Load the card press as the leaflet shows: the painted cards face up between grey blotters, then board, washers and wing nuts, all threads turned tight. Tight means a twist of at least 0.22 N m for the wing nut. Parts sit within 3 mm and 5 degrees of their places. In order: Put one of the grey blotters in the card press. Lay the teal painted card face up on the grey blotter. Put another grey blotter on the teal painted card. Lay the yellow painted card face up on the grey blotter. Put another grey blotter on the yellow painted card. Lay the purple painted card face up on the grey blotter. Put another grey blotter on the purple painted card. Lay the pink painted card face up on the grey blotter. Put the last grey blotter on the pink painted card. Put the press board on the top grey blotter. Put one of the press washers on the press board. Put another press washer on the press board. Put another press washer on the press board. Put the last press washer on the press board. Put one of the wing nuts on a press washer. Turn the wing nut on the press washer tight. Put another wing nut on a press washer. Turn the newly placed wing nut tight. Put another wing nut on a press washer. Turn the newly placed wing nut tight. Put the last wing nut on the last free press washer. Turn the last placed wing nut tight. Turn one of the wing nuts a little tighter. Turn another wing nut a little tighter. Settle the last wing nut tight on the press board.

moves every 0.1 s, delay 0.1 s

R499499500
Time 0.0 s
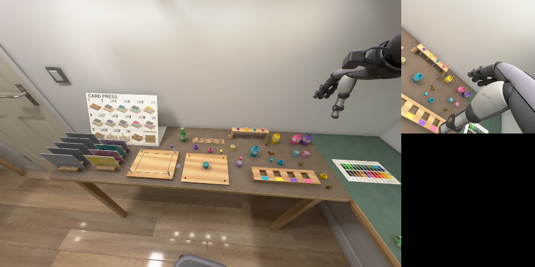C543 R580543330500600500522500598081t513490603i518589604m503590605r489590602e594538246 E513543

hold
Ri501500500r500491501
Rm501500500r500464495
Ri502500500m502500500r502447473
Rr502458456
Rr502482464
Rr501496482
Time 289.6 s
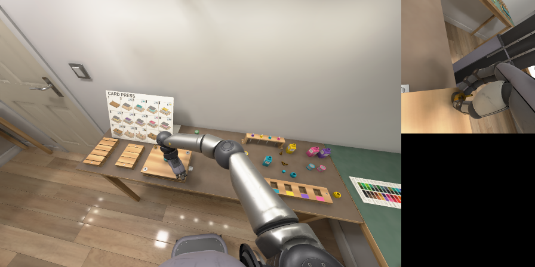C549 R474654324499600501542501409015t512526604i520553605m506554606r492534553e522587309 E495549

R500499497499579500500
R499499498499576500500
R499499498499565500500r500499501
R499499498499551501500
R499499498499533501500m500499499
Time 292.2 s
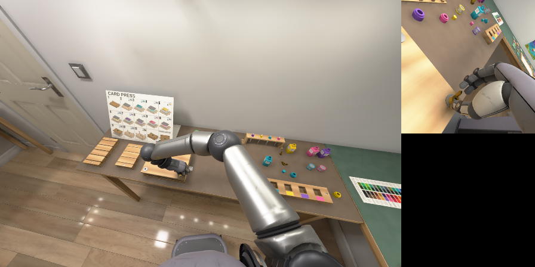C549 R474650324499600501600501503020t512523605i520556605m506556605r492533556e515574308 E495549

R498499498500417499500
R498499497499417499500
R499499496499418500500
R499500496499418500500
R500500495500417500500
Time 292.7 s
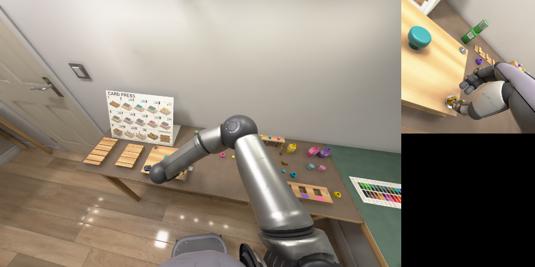C549 R473650325500600500541500591020t512523605i520556605m506556605r492533556e523561309 E495549

R500500495500417500500
R501499495500417500500e545480495
R501499495500417500500
R501499496500417500500
R502499498501417500500
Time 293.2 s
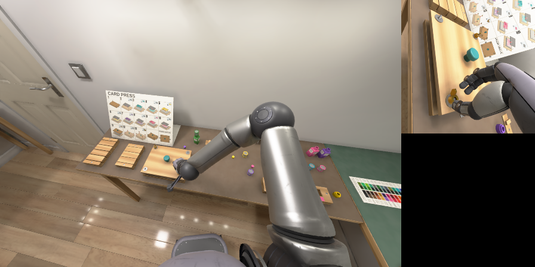C549 R473650323500600500437500578020t512523605i520556605m506556605r492533556e539551308 E495549

R502499499500417500500
R503499499500417500500t500502500i500498500m500498500
R504499499500417500500t501505499i500499500r500500499e478515506
R505500499500417499500t500501500i500498500r500501500e469524508
R504499500499417499500t500505499m499498500e459527506
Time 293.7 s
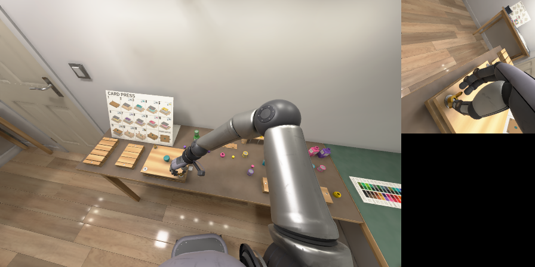C549 R473649323499600501402500478017t513525604i520555605m506555605r492533555e539550308 E495549

R502499500499419499500t500499500m500499500
R501501500499428499500
R500503499499441499500r500499500
R501503499499462499500
hold
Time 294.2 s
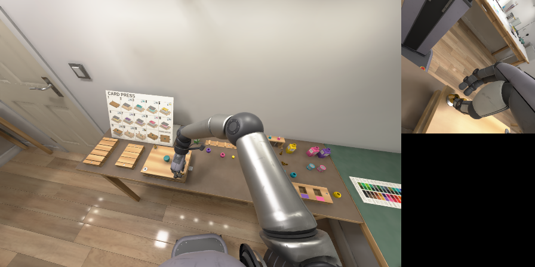C549 R474650323499600500468500405015t513526604i520554605m506553605r492534556e523561309 E495549

R500500499500492500500
hold
hold
hold
R500505499500502500500
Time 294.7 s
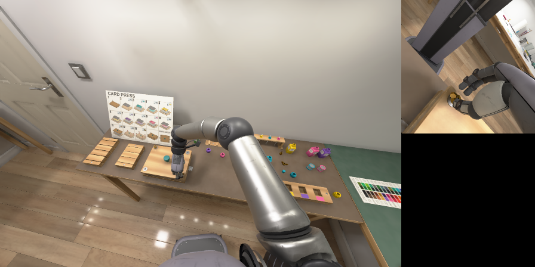C549 R474651323500600500486500401016t513525604i520554605m506553605r492533556e520564309 E495549

R500509499500506500500
R500510499500517500500
R500507499500531500500
R499504498500550500500
R499501498500565500500
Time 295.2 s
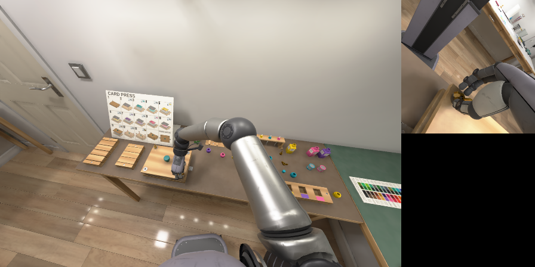C549 R474654323500600500467500406016t513525604i520554605m506553605r492533556e522564309 E495549

R499500498500575500500
R499499498500580500500
R498499499500582500500
R498499500500582500500m499500500
R499499500500582500500
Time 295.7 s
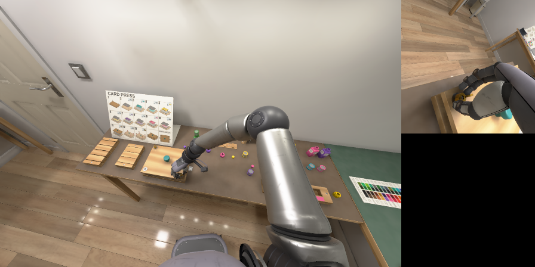C549 R473654323500600500403500477017t512524604i520554605m506554605r492533556e537555310 E495549

R499499501500582500500t501501500e514504500
R500499501501582500500
R501500501500582499500t502502500
R501500501500582499500t502503500m500499500
R501500502501582499500t502503500e466527506
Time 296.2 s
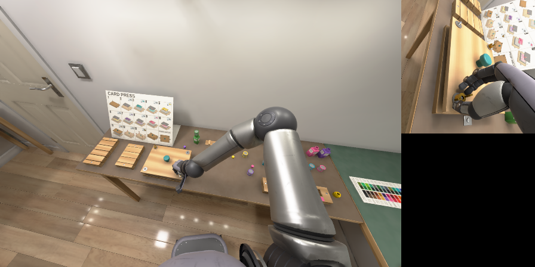C549 R472654323499600499435500576018t512524605i520554605m505555605r492533556e542556309 E495549

R501499501501582499500
R501499501501582499500
R502499501501582499500
R502500500500582499500
R502500500500582499500t502503499m500498499
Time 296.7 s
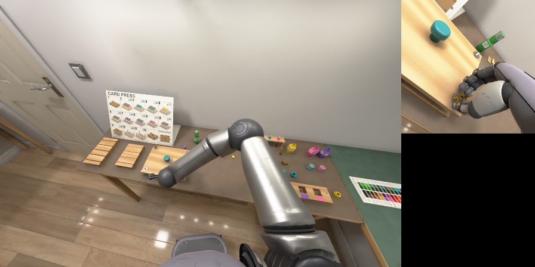C549 R473654324499600500539501592017t512524605i520554605m505554605r492533556e528567311 E495549

R502499499500582499500
R502499499500581499500
R502499499499581499500m500499500e480523492
R502499499499581499500t502503499
R502499498500582500500
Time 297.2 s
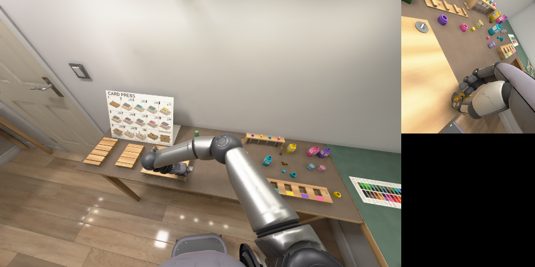C549 R474654324499600500600501508017t513524605i520554605m505554605r492533556e517579308 E495549

R502500498500582500500t502504499
R502500498500582500500
R502500498500582499500t501503500
R501500498500582499500
R501500498500582499500
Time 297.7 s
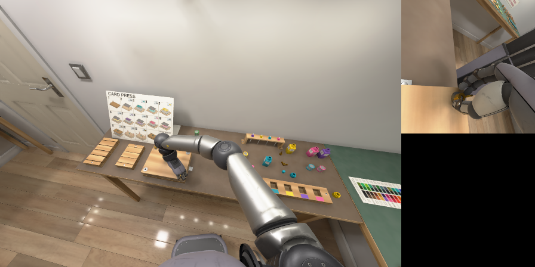C549 R474655324499600500553501415016t513525604i520554605m505554605r492533556e518587308 E495549

R501500497499582500500
R500499497499580500500
R500499497499577501500
R499498497500566501500
R499498497500552501500m500499499
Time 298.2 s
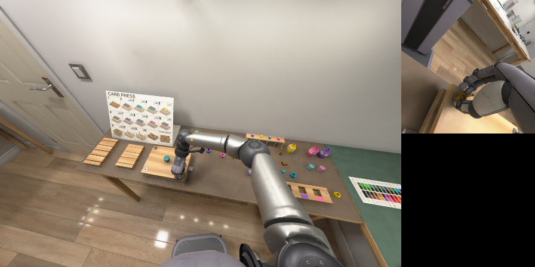C549 R474655323500600500451501413015t512526604i520554605m505554605r492533556e540589310 E495549

R499499498500533501500t502501500
R499499498
Rt502500499
Rt502500500
hold
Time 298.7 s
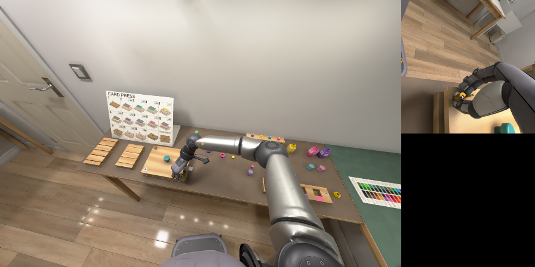C549 R474655323500600500422500437015t512526604i520554605m505554605r492533556e552588308 E495549

hold
R500497499500490500500t502498500i500502500m500501500
R500494500500479500500
R500490500500461500500t502498500
R500488501501446500500m500501500
R500488501500432500500t499499500
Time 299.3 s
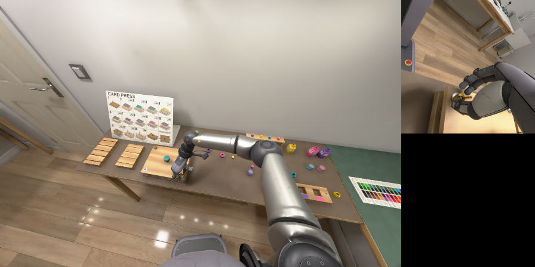C549 R474653323500600500440500420019t514523604i520555605m505555605r492533556e548588309 E495549

R499490501500424500500
R499493501500420499500
R499496500500418499500t499500500
R499497501500418499500
R499498501500418499500e459483494
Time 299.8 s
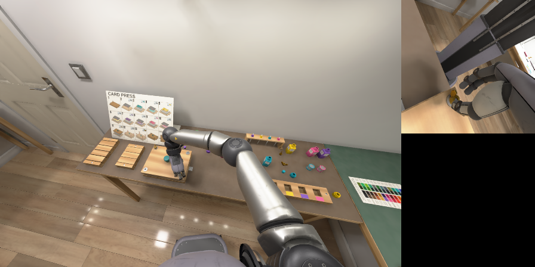C549 R474651324499600500536501407020t513523604i520556605m505555605r492533556e526585310 E495549

R498498501500418499500
R498499501500418499500
R498499500500418499500
R498499499500418499500
R498499499500417500500
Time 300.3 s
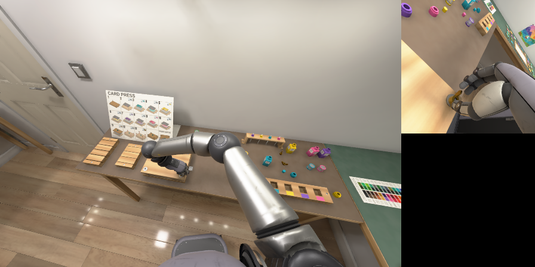C549 R474650324499600500599501490020t513523604i520556605m505555605r492533556e515577308 E495549

R499499498500417500500
R499500498500418499500
R499500497500418499500
R499500496500418499500
R499499496500418499500
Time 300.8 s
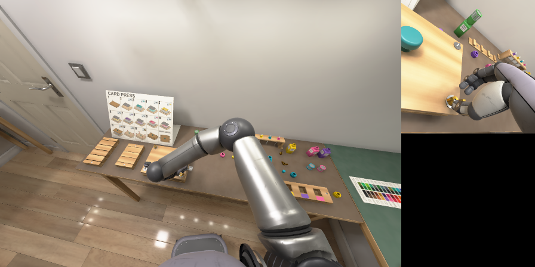C549 R473650325499600501554500584020t513523604i520556605m505555605r492533556e521565309 E495549

R499499495500418499500
R500499495500418500500e548477498
R500499495499418500500e546479496
R501499496500418500500
R501499497500417500500
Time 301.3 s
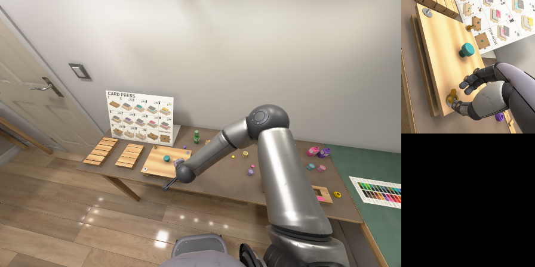C549 R473650324500600500450500586020t513523604i520556605m505555605r492533556e537554309 E495549

R502499498500417500500
R502499498500417500500
R503499499500418500500t500502500i500498500m500498500
R503499499500418500500t500505499i500499500e479513505
R504500499500418499500t500502500i500498500
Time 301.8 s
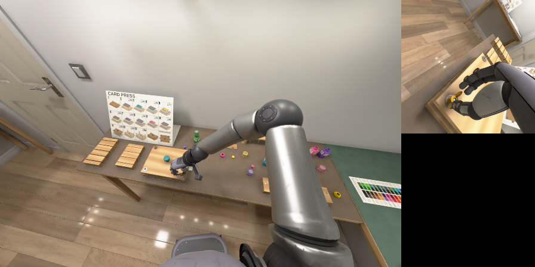C549 R473650323499600501400499494018t513524604i520555605m505554605r492533556e541550308 E495549

R504500499499418499500t500505499m500498500
R503499500499420499500t500499500m500500501
R502501500499429499500m500501500
R501503500499442499500m500501500
R501503499499462499500
